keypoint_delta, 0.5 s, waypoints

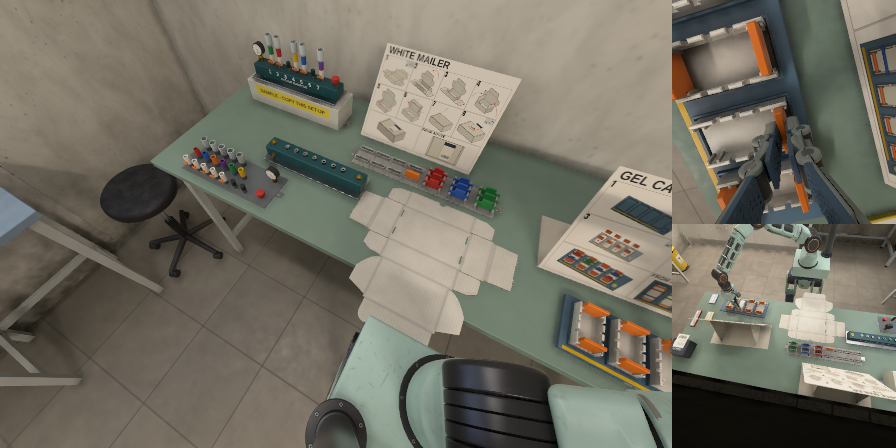R 775 640 65, -1 100 -1, 51 1 86, 8. Base. Camera 702, 0 86 51, 100 0 0

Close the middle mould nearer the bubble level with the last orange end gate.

R500491500495500494504500508
